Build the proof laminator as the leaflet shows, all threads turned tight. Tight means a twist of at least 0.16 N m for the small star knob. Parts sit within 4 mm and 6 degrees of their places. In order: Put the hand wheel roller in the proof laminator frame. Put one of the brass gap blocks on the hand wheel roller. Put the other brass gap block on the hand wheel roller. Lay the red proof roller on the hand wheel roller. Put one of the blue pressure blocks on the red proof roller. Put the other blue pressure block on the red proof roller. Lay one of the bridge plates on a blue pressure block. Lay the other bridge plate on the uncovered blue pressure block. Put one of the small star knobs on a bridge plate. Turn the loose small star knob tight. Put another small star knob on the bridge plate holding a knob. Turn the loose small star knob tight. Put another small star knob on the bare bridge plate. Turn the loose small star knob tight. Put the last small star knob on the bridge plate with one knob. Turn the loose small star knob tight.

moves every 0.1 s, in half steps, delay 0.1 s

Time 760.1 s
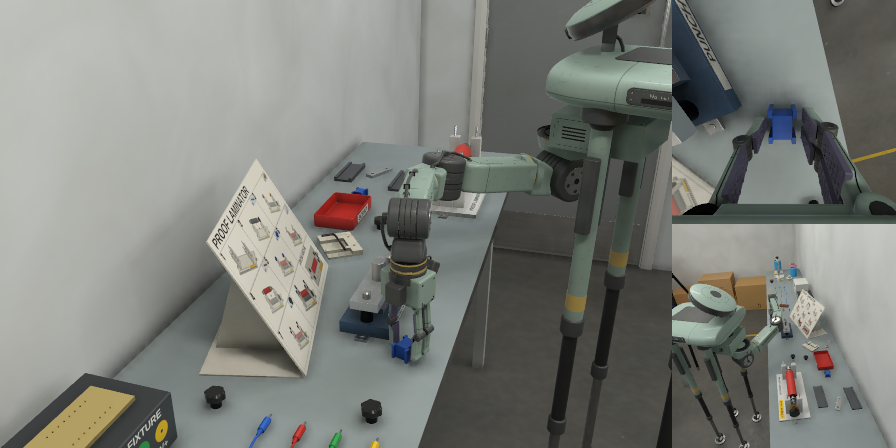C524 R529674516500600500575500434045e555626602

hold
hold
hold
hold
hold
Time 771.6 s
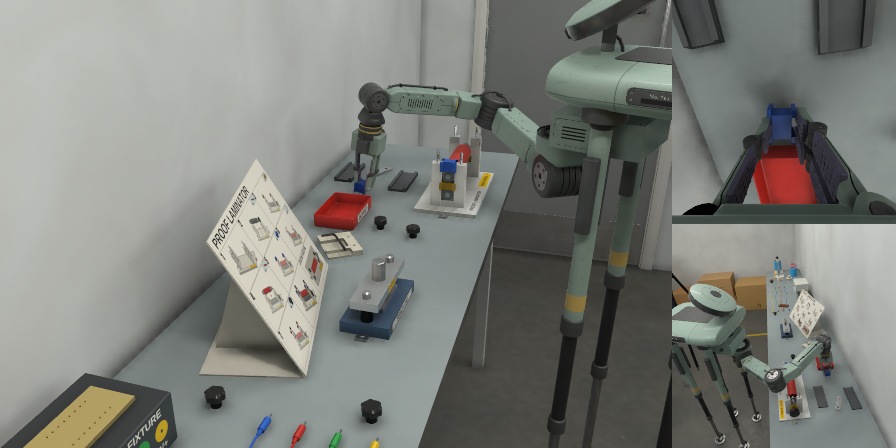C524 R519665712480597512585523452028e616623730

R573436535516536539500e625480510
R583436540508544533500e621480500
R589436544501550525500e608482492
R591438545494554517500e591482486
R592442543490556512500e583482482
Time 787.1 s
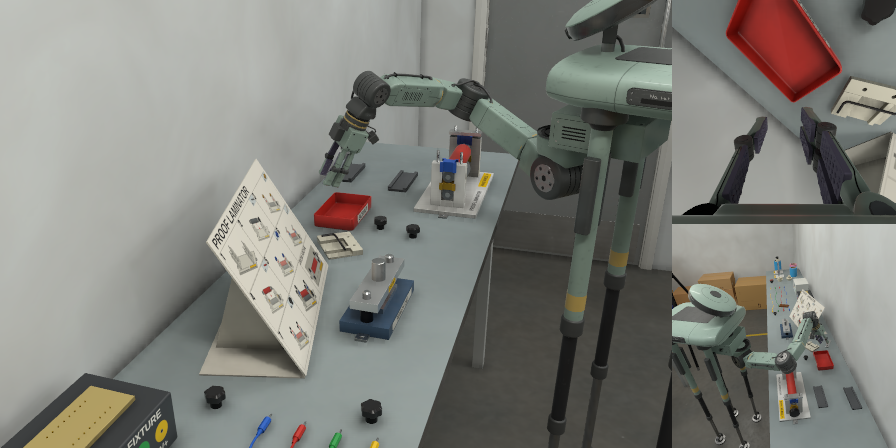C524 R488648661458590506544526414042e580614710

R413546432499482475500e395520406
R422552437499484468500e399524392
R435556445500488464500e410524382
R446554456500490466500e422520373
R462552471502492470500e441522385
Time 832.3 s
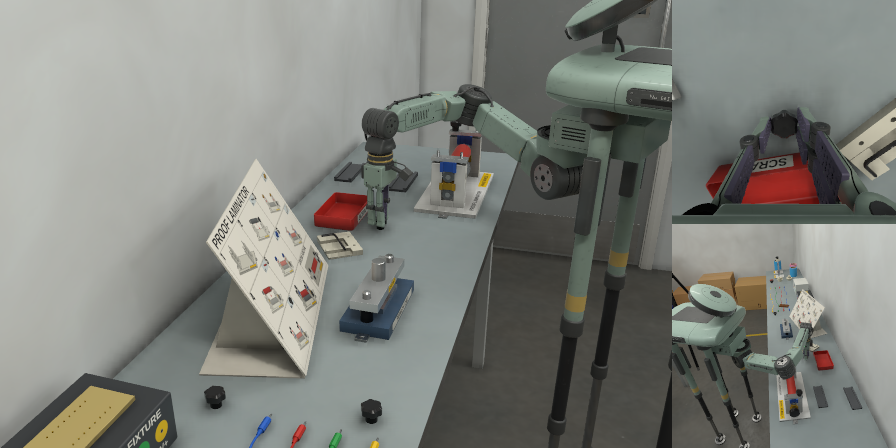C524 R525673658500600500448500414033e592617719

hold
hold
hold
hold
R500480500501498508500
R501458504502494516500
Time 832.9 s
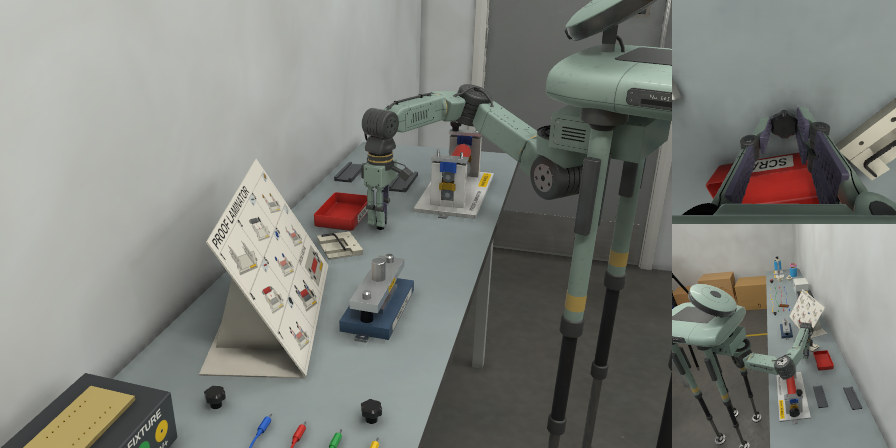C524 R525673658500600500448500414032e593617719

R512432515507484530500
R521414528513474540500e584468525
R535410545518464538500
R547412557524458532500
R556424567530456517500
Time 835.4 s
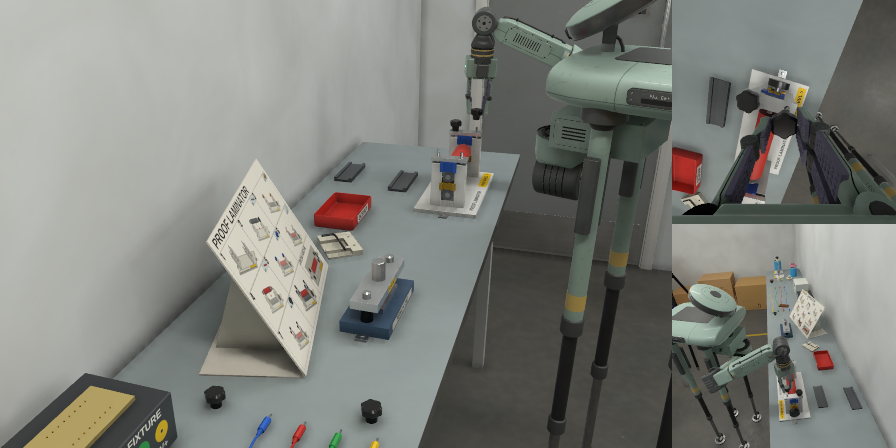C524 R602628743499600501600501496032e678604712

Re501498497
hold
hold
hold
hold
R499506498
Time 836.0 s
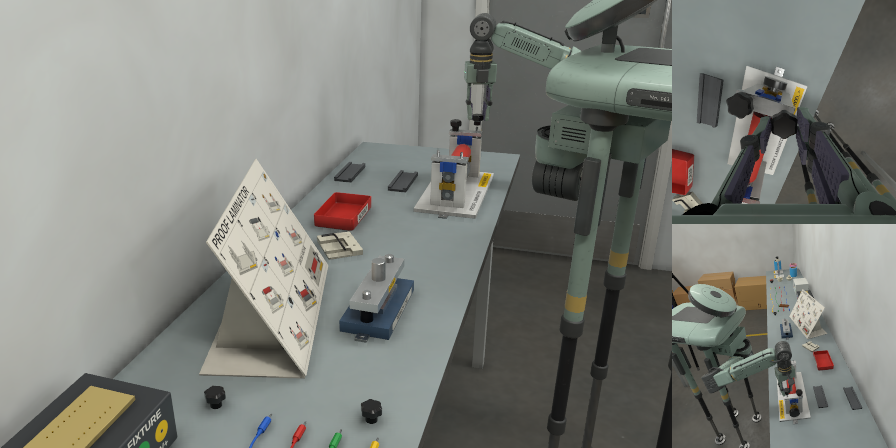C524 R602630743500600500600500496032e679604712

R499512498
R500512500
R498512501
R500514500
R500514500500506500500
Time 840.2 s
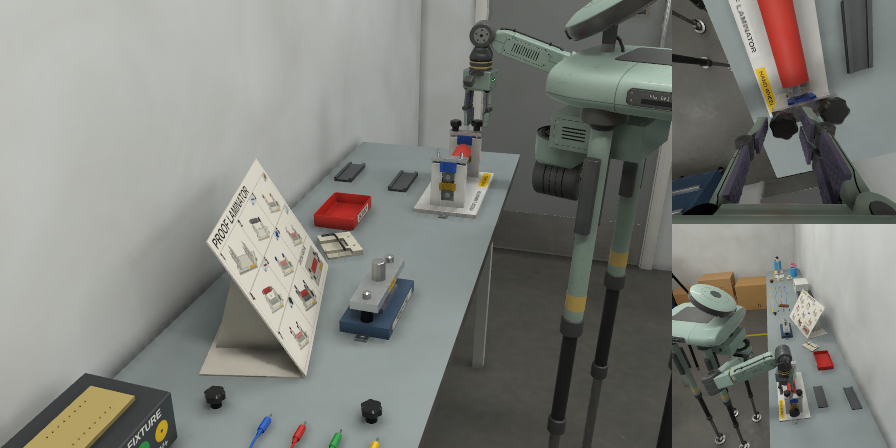C524 R602634743500600500409500541041e680607713

R500500500500380500500e501494497
R500500500500380500500e499502503
R500500500500380500500e499502503
R500500500500382500500e501496497
R500500500500378500500e501496497
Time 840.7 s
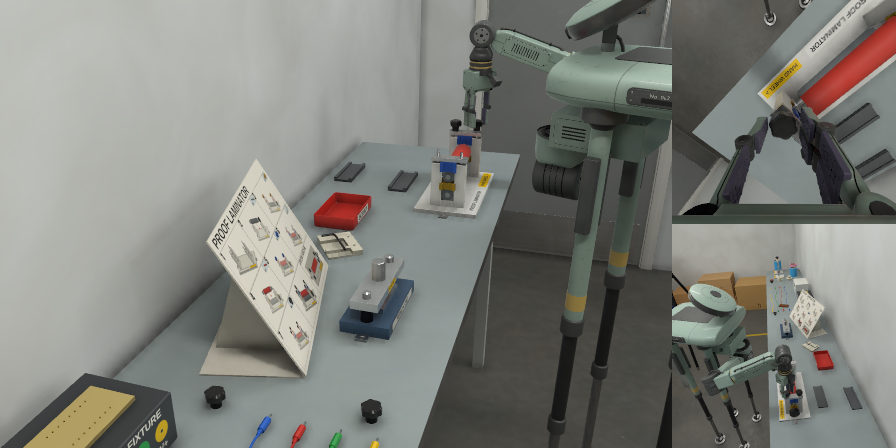C524 R602634743500600500424500436041e680606713

R500500500500378500500e500500500
R500500500500384500500e500500500
R500500500500380500500e499504503
R500500500500382500500e500500500
R500500500500380500500e500500500
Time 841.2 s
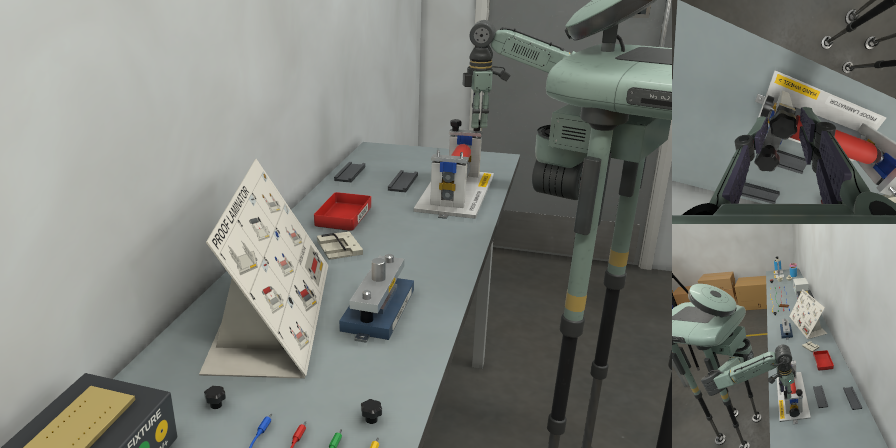C524 R602634743500600500526500403041e680607713

R500500500500380500500e501504502
R500500500500380500500e502502499
R500500500501380502500e502494495
R500500500501380502500e500502500
R500500500500380500500e500500500
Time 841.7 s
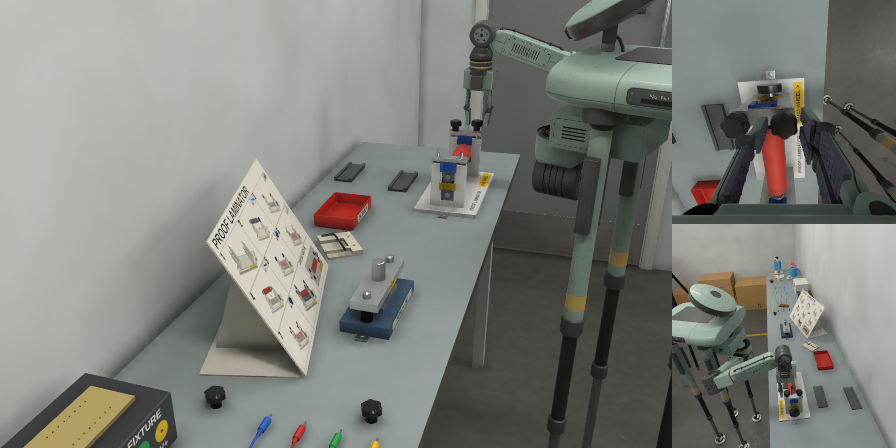C524 R602634743500600500598500482041e680607713

R500500500500382500500e500498500
R500500500502382499500e501502502
R500500500502382499500e496522512
R500500500500398500483e498510505
R500500500498480501500e505478485
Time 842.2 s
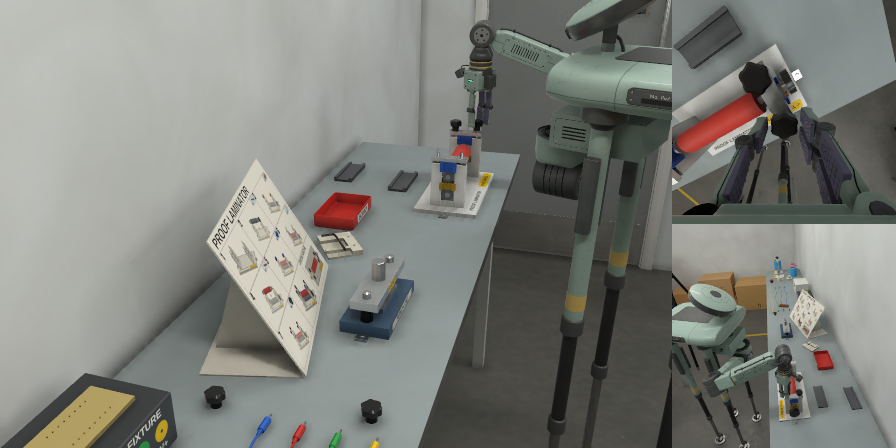C524 R602634743500600500563500577041e679609714

R500500500500570500500
R500500500500610500500e503484490
R500502500500616500500e501504502
R500502500500620500500e500502500
R500500500500620500500e500502500
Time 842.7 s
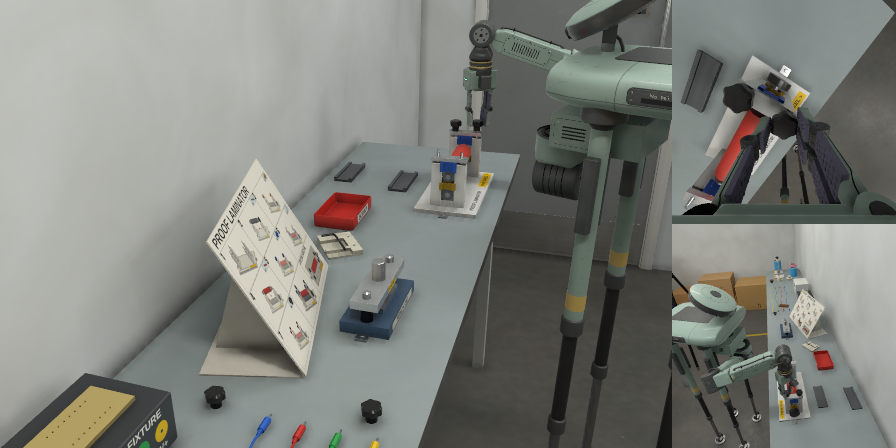C524 R602634743500600500600500499032e680605711

R500500500500620500500e500500500
R500500500500620500500e502500499
R500500500500620500500e500500500
R500500500500618500500e500500500
R500500500500620500500e500500500
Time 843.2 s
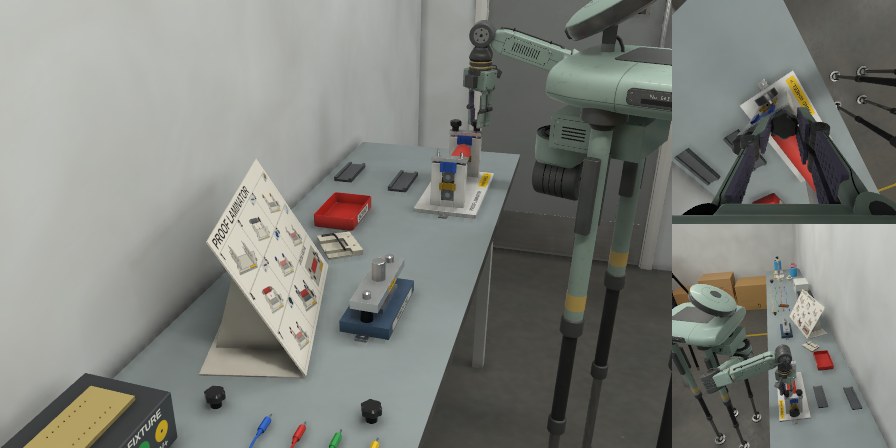C524 R602634743500600500543500409032e680605711

R500500500500620500500e502498499
R500500500500620500500e501502502
R499500498500620500500e500502500
R499500498500618500500e500502500
R499500498500618500500e500500500
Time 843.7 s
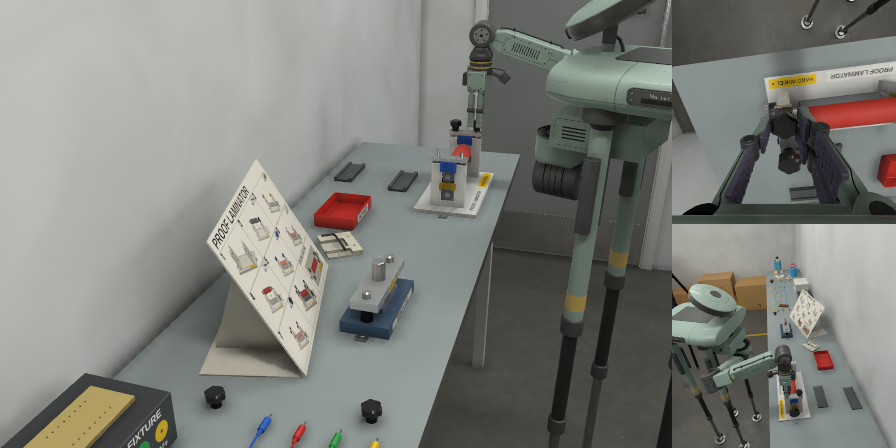C524 R602634744500600500437500422032e680605711

R499500498500620500500e502498499
R499500498500620500500e502500499
R499500498500620500500e501504502
R499500498500620500500e500502500
R499500498500622500500e500500500
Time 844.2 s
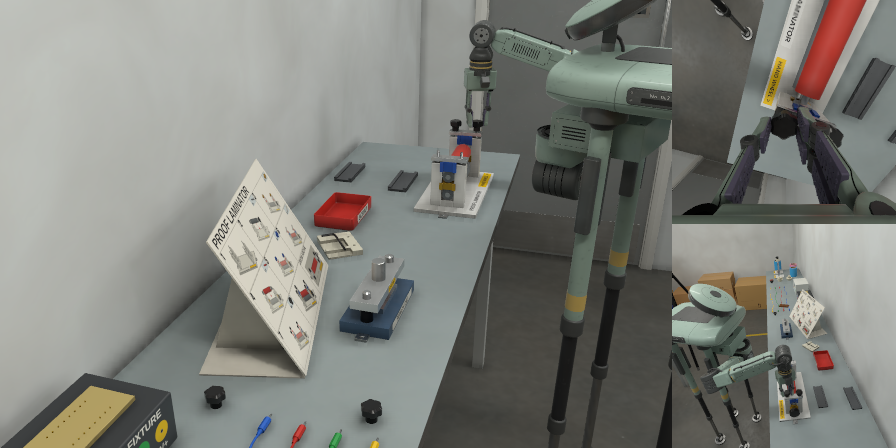C524 R602634743500600500401500512032e680605711

R497500499500620500500e500500500
R498500501500620500500e500500500
R498500501500620500500e500500500
R498500501500620500500e502500499
R498500501500614500500e502494495
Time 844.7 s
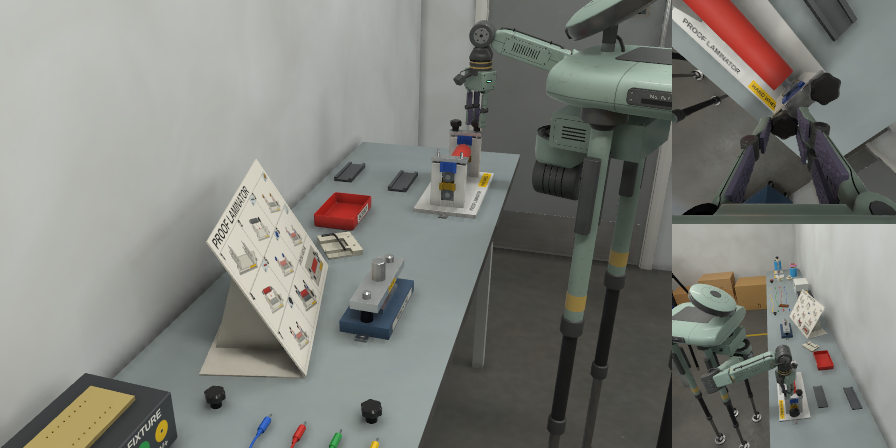C524 R602635743500600500478500598032e680605711

R498500501500572500500
hold
hold
hold
R500500500500450500510e500510506
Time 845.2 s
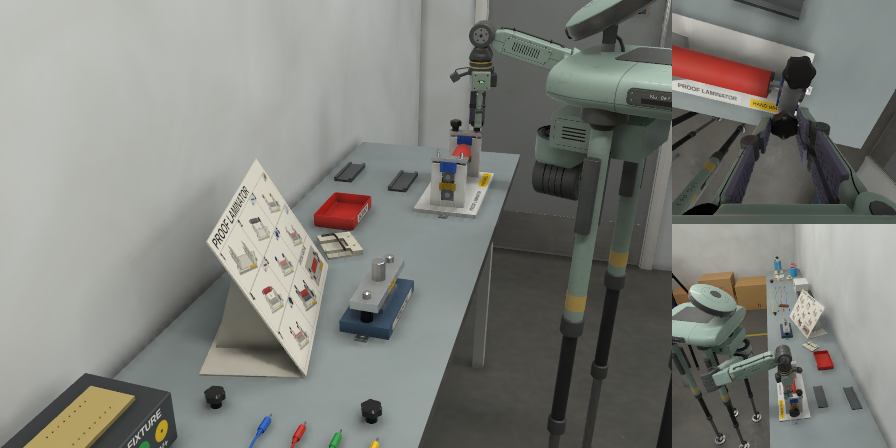C524 R602635743500600500510500599032e680603711

R500500500500400500509e499516509
R500500500500380500500e497522514
R498500501500380500500e499514509
R500502500500380500500e500498500
R500502500500382500500e501496497
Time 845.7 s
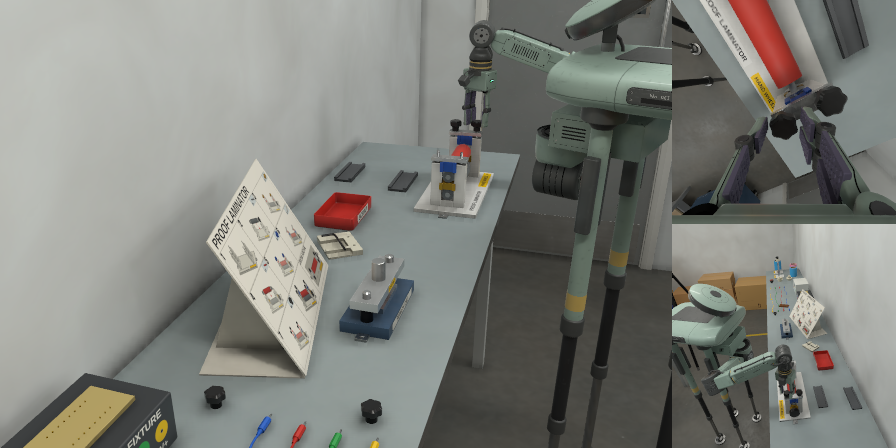C524 R602635743500600500420500560041e680607713

R500500500500380500500e500500500
R500500500500382500500e500500500
R500500500500382500500e498502501
R500500500500382500500e500500500
R501500502500382500500e500500500
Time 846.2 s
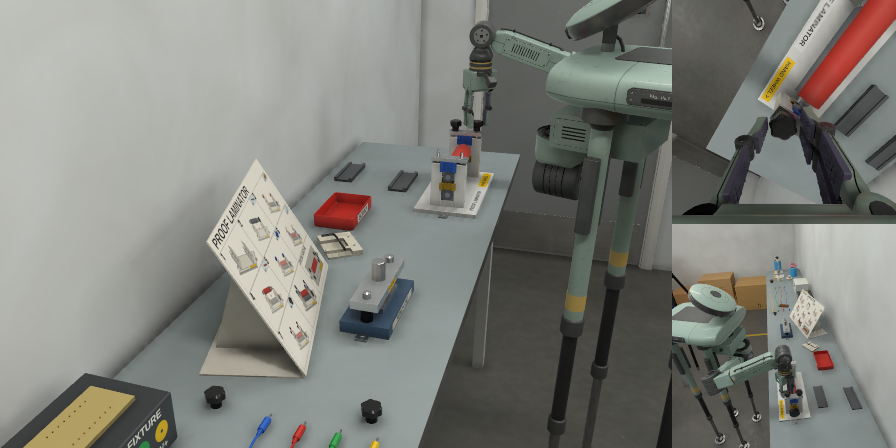C524 R602635743500600500412500453041e680607713

R502500499500382500500e499504503
R500500500500380500500e498500501
R500500500500382500500e501492496
R500500500500382500500e500500500
R500500500500380500500e500500500
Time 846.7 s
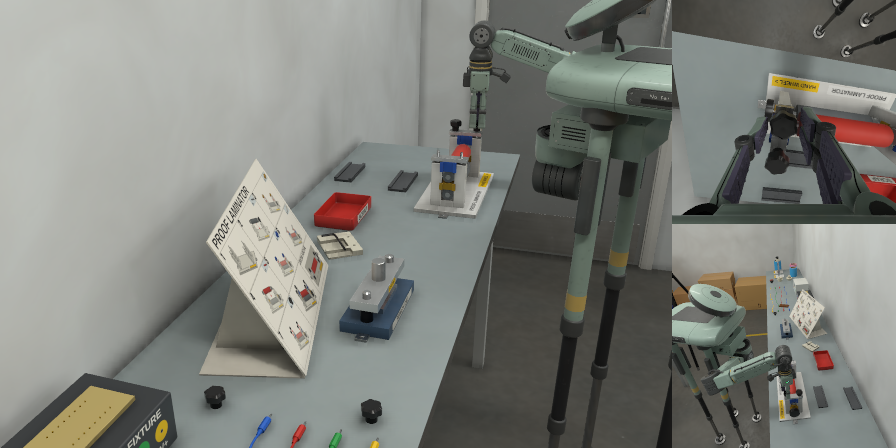C524 R602635743500600500503500400041e680607713

R500500500500380500500e500498500
R500500500500380500500e500500500
R500500500501382502500e501498497
R500500500501384502500e500502500
R500498500502382499500e499504503
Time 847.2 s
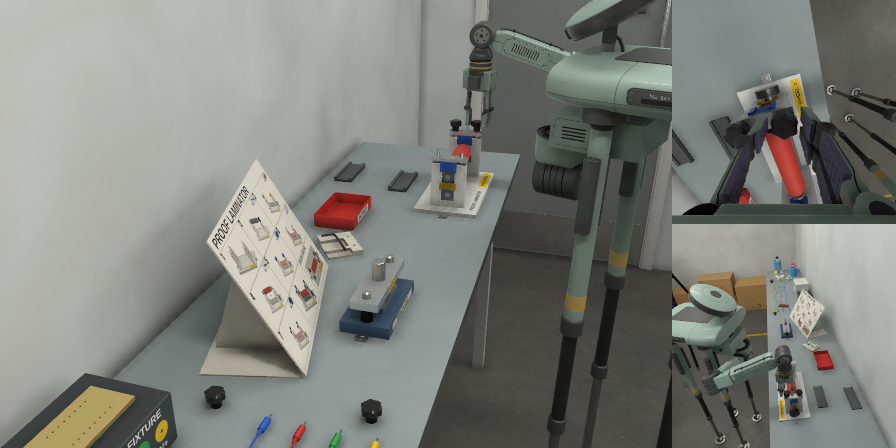C524 R602635743500600500591500460041e680607713

R500500500502380499500e499496498
R500500500500382500500e501502502
R500500500500380500500e501504502
R500500500500382500500e496520512
R500500500500398500483e494530517
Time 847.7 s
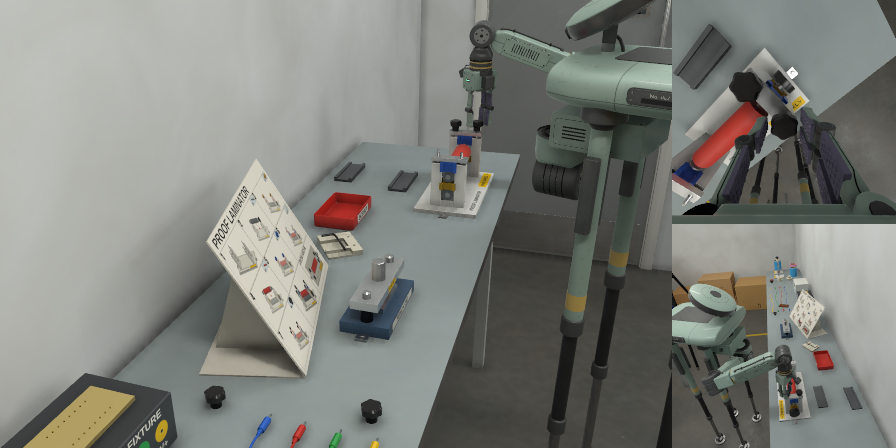C524 R602635743500600500576500564041e680609714

R500500500500478500500
R500502500500568500500e506470483
R500500500500612500500
R500500500500620500500e503474484
R500500500500620500500e501494496
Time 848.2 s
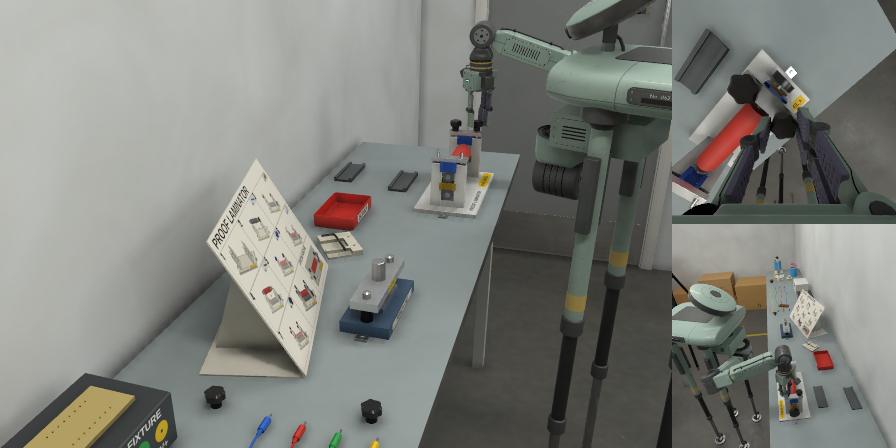C524 R602635743500600500598500520033e680605711

R500500500500618500500e500500500
R500500500500618500500e500498500
R500500500500618500500e500500500
R500500500500620500500e500500500
R500500500498620501500e500502500
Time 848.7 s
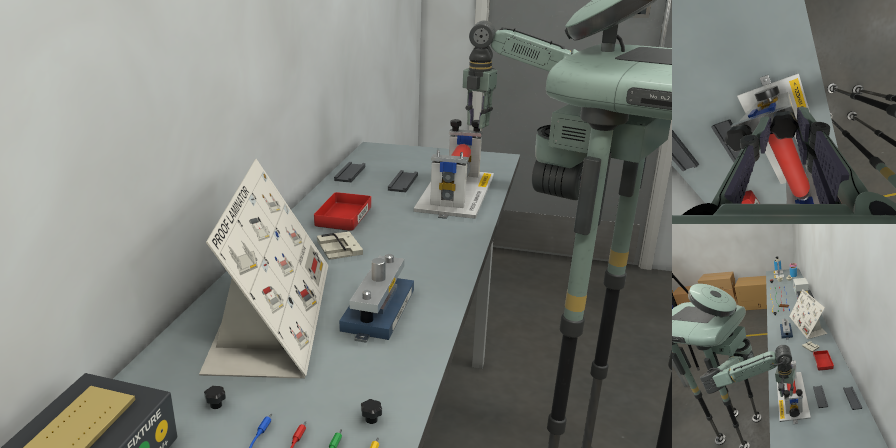C524 R602635743500600500561500420032e680605711

R500500500500618500500e500500500
R500500500500620500500e501502502
R500500500500622500500e501502502
R499500498500620500500e500500500
R499500498500618500500e500500500
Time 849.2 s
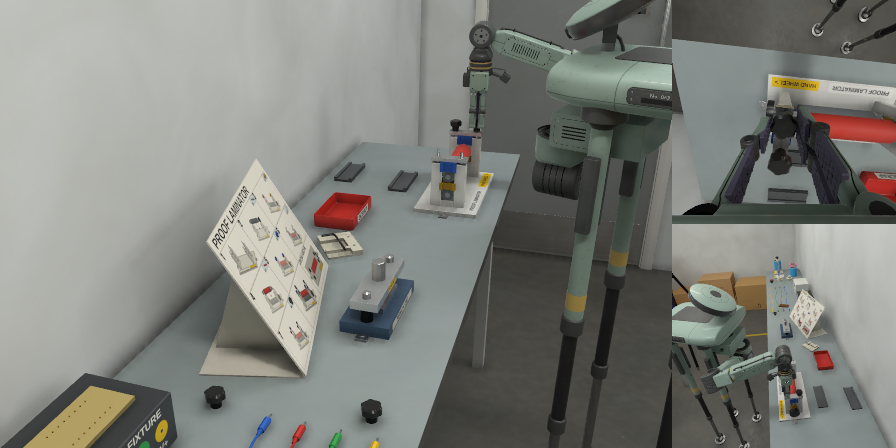C524 R602635743500600500455500411032e680605711

R499500498500618500500e501498497
R500500500500618500500e500500500
R500500500500618500500e500500500
R500500500500618500500e501498497
R500500500500618500500e500500500
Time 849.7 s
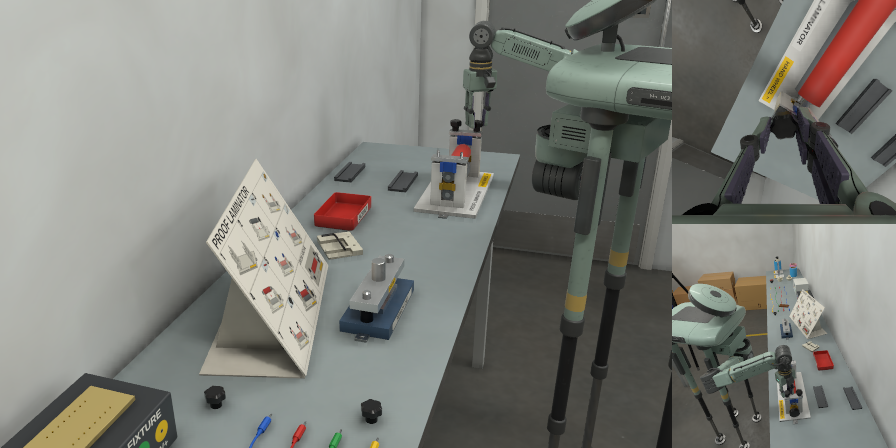C524 R602635743500600500400500501032e680604711

R500500500500620500500e499504503
R500500500500618500500e499504503
R500500500500618500500e500500500
R500500500500620500500e500498500
R500500500500618500500e500498500
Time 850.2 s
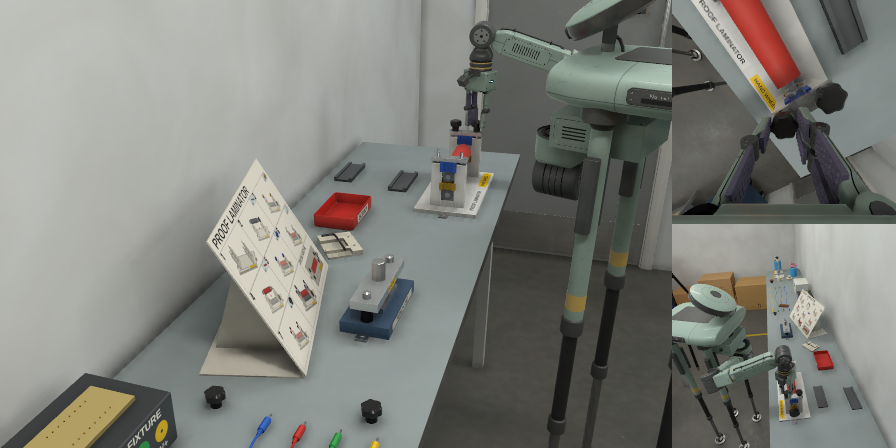C524 R602635743500600500458500591032e680605711

R500500500500612500500e501494496
R500500500500570500500
R500500500500524500500
hold
hold
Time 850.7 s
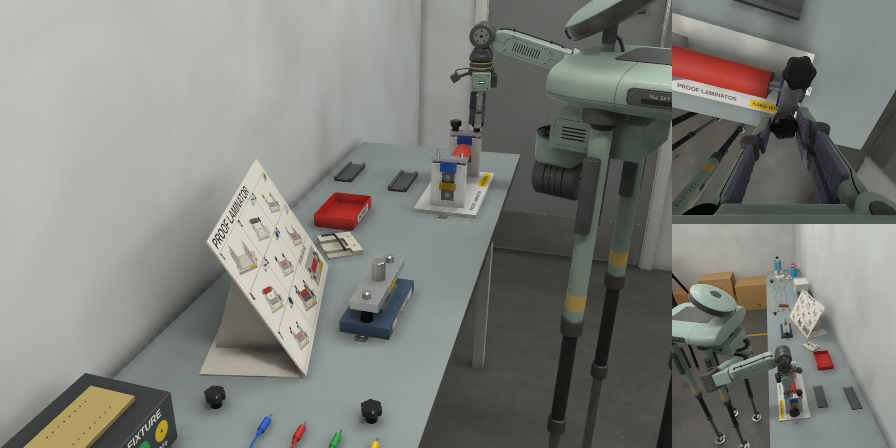C524 R602635743500600500510500600032e681604710

R500500500500450500510e498510507
R500500500500400500509e497514510
R500500500500382500500e497522514
R500500500500384500500e496512508
R500500500500380500500e500500500
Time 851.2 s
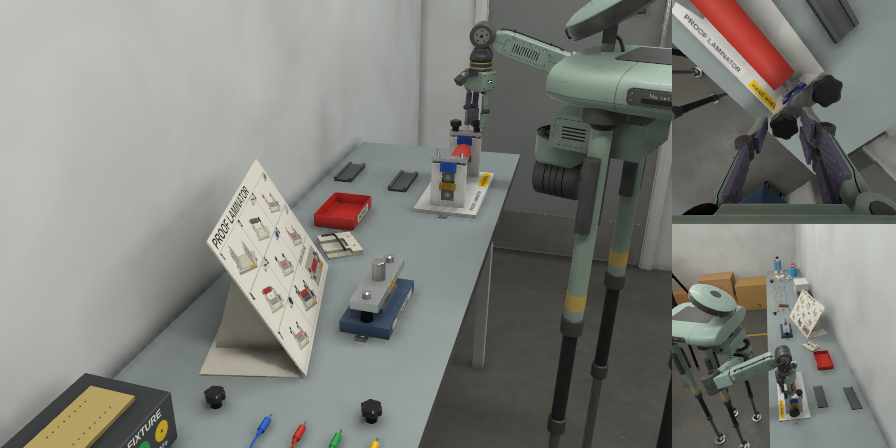C524 R602635743500600500434500575041e680607713

R500500500500382500500e499504503
R500500500500382500500e500500500
R500500500500380500500e501494497
R500500500500382500500e500498500
R500500500500380500500e500500500
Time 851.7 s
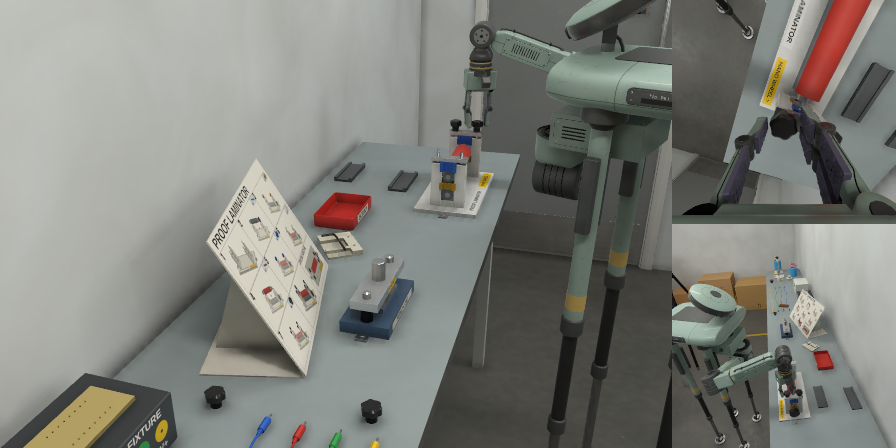C524 R602635743500600500403500475041e680607713

R500500500500380500500e500502500
R500500500500380500500e499504503
R500500500500380500500e501498497
R500500500500382500500e500500500
R500500500500382500500e501504502
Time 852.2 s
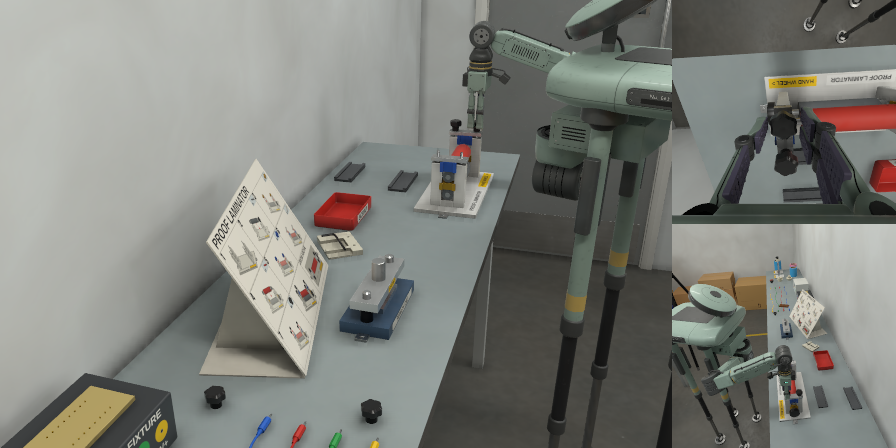C524 R602635743500600500481500402041e680607713

R500500500500380500500e501496497
R500500500500380500500e502494495
R500500500501380502500e501504502
R500500500501382502500e502500499
R500500500500382500500e500498500
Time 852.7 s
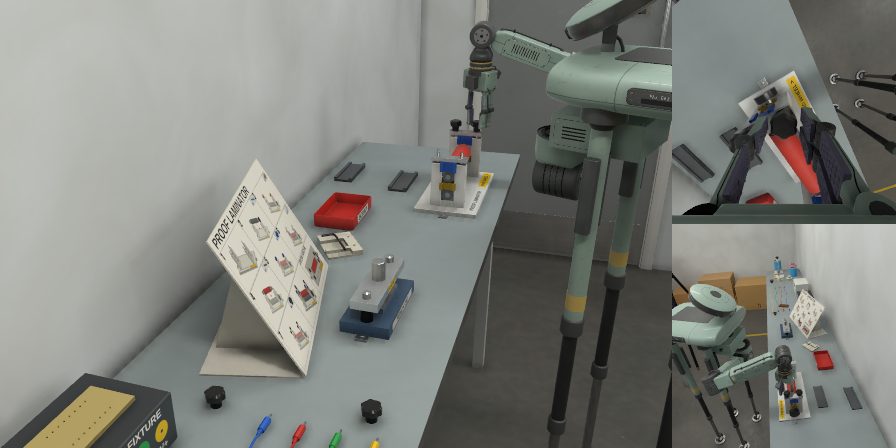C524 R602635743500600500581500441041e680607713

R500500500500382500500e498500501
R500500500500378500500e500502500
R500500500500380500500e501504502
R500500500500380500500e500500500
R500500500500380500500e497514510
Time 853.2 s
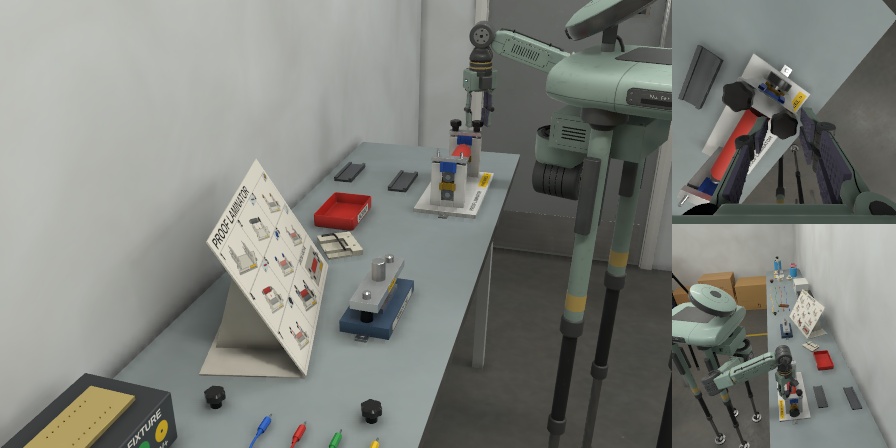C524 R602635743500600500588500547041e680607713

R500500500501400502483e495528517
R498500501501482502500
R500500500500570500500e505472483
R500500500499612498500
R500500500500620500500e505474483
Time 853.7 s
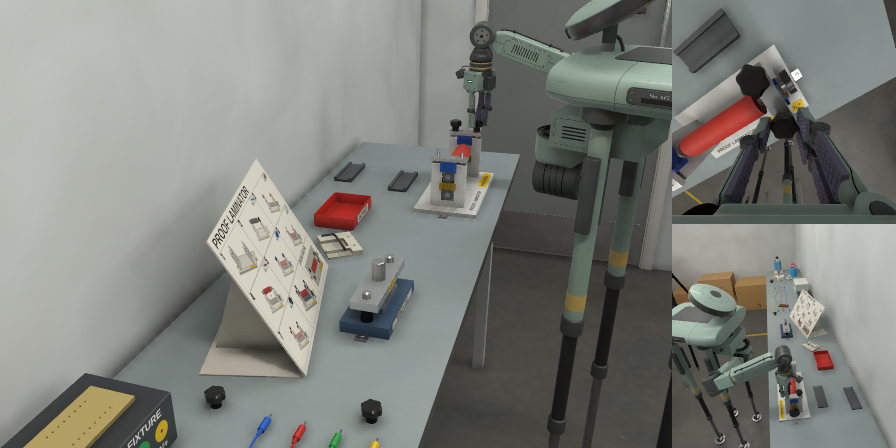C524 R602635743500600500591500541033e680606712

R500500500500618500500e502494495
R500500500500618500500e500500500
R500500500500620500500e500500500
R500500500500620500500e500500500
R500500500500618500500e500500500
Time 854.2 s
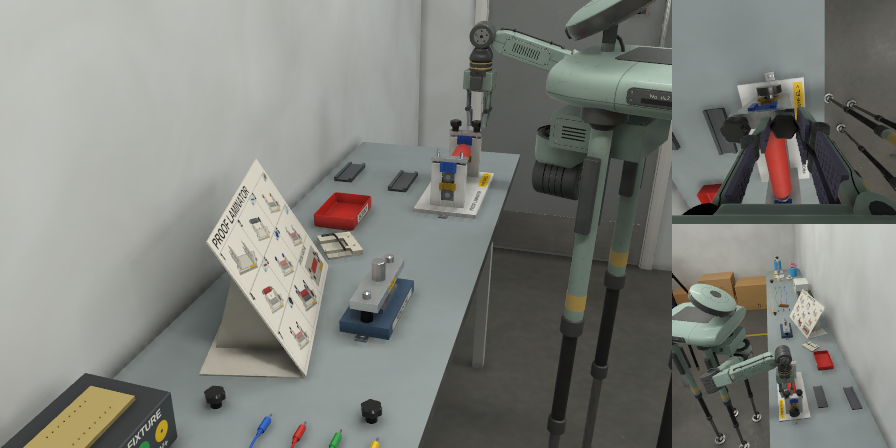C524 R602635743500600500584500445032e680605711

R499500498500618500500e498500501
R499500498500620500500e499498498
R499500498498622501500e498500501
R499500498498622501500e499502503
R499500498500618500500e500500500
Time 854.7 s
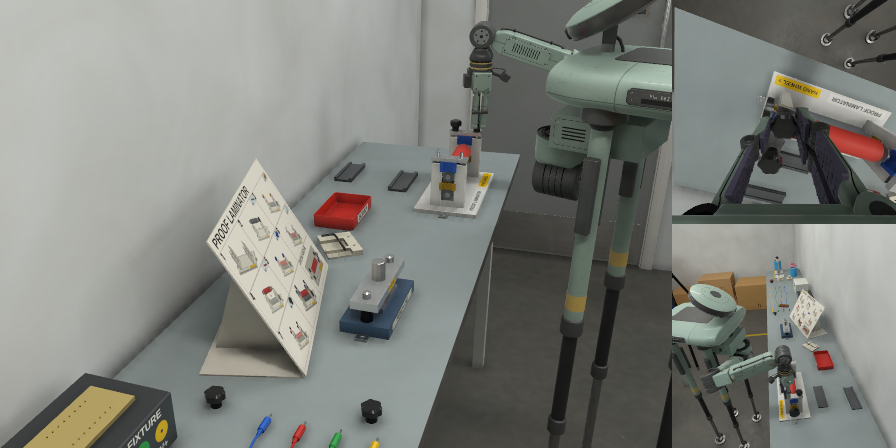C524 R602635743500600500477500403032e680605711

R499500498498620501500e500500500
R499500498498620501500e500500500
R499500498500620500500e499502503
R499500498498620501500e500500500
R498500501498620501500e501502502
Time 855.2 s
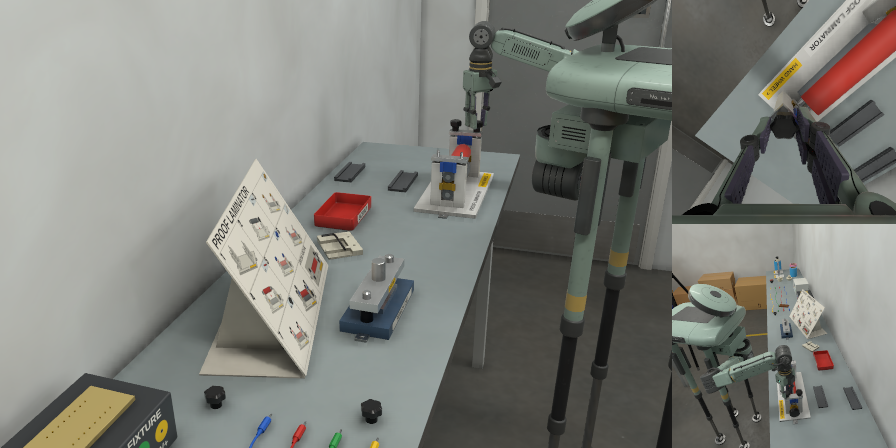C524 R602635743500600500402500480032e680604711

R498500501500618500500e500500500
R498500501501618502500e502502499
R498500501501620502500e502502499
R498500501500618500500e500500500
R500500500500620500500e500500500
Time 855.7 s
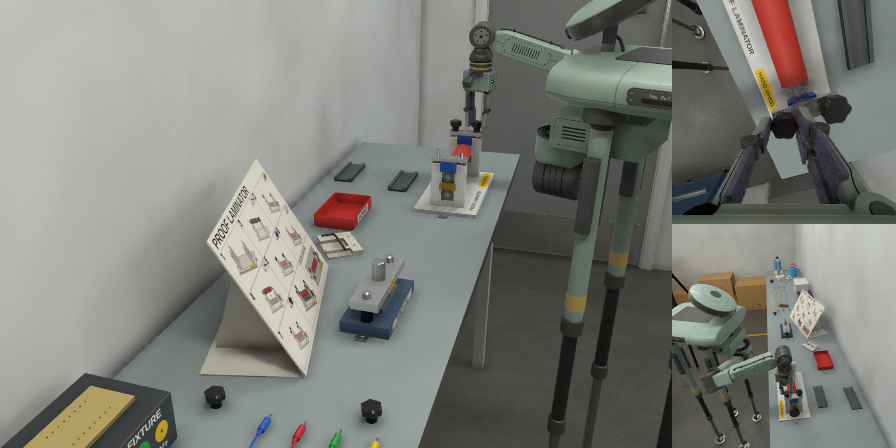C524 R602635743500600500439501579032e680604711

R500500500500618500500e502500499
R500500500500612500500e499506504
R500500500500570500500
R500500500500526500500e499506503
hold
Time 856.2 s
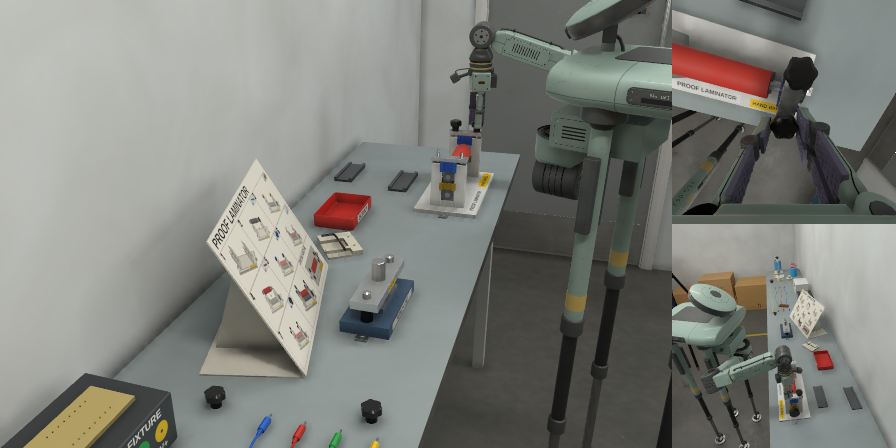C524 R602635743500600500510500600032e680605712

hold
R500500500500452500510e501494497
R500500500500404500509e499506504
R500500500500388500500e501504502
R498500501500386500500e498514507
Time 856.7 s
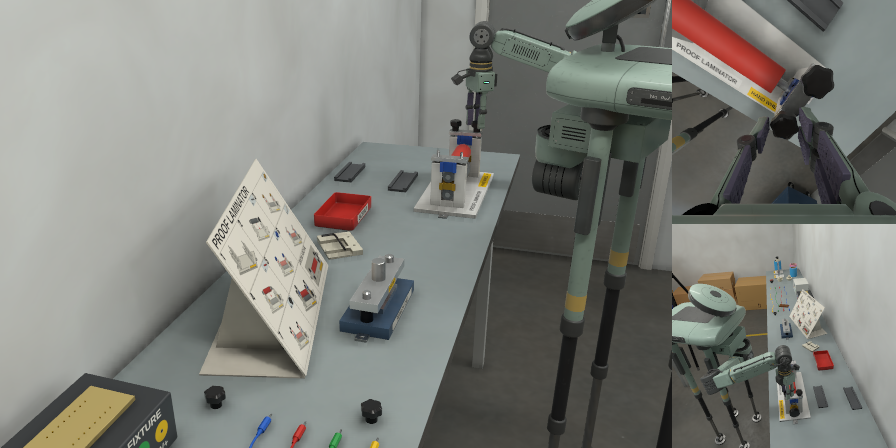C524 R602635743500600500454500589041e680606712

R500498500500388500500e499506504
R500500500500388500500e501496497
R500500500500386500500e500500500
R500500500500384500500e500502500
R501500502500384500500e501496497
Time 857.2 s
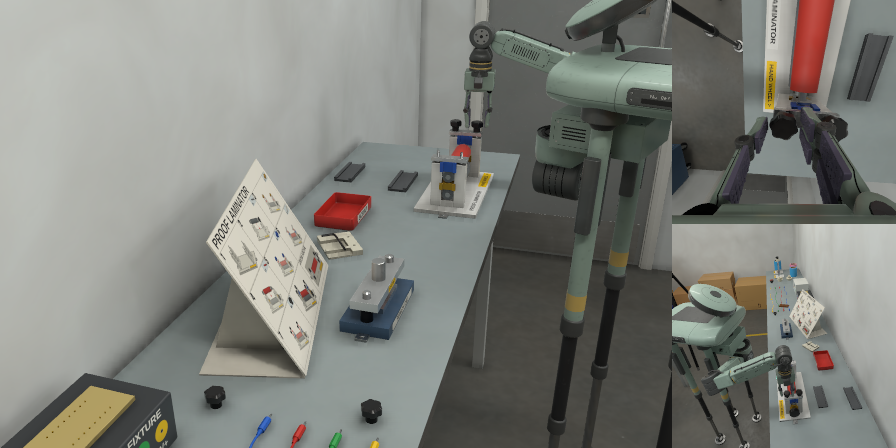C524 R602635743500600500400500502041e680607713

R500500500500386500500e502500499
R500500500500386500500e502500499
R500502500500388500500e499508504
R500500500500388500500e500502500
R500500500500386500500e502494495
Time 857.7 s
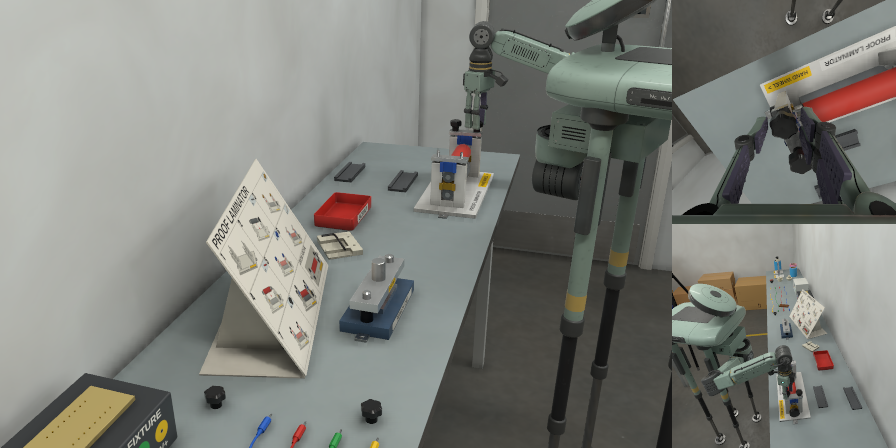C524 R602635743500600500450500413041e680607713

R500500500500386500500e502500499
R500500500500386500500e502500499
R500500500500384500500e501506502
R500500500500384500500e501504502
R500500500500386500500e503496497
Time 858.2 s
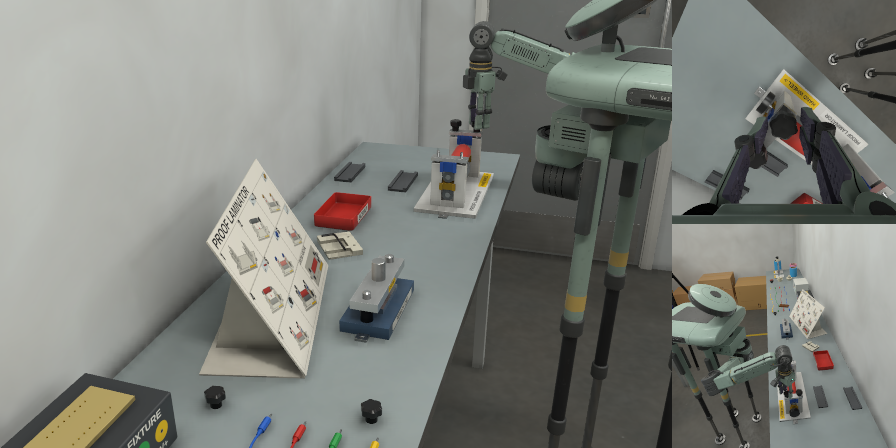C524 R602635743500600500552500415041e680608713

R500500500500392500483e502500499
R500500500500432500500
hold
hold
R499500498500500500500
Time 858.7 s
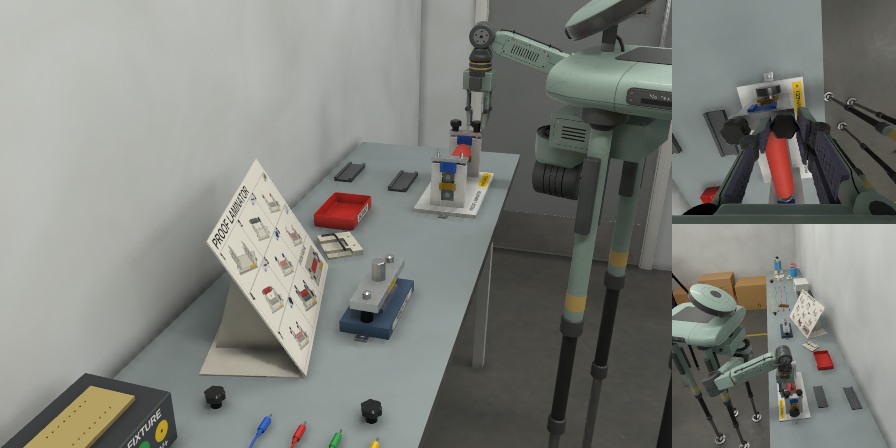C524 R602635743500600500588500452033e680608713

hold
R499500498500508500500
R500500500500548500500e505478485
R500500500500592500500e506474483
R499500498500612500500e504490492
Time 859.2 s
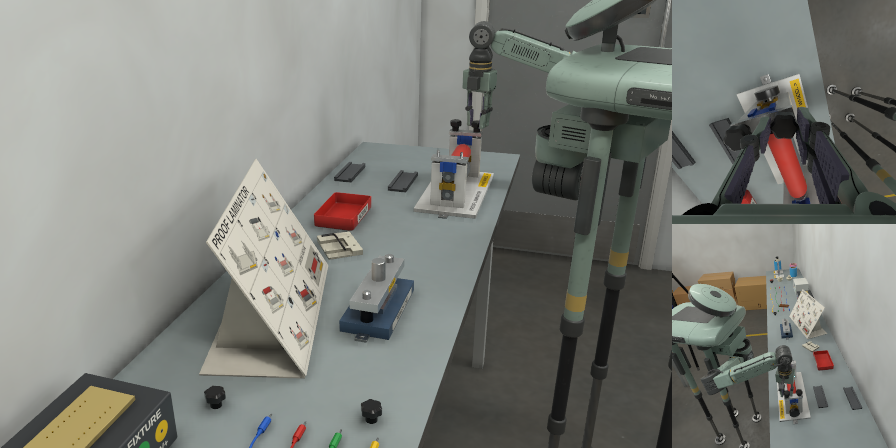C524 R602635744500600500565500424032e680605711

R499500498500614500500e502500499
R499500498500614500500e502500499
R499500498500616500500e501498497
R499500498500614500500e500502500
R499500498500614500500e501504502
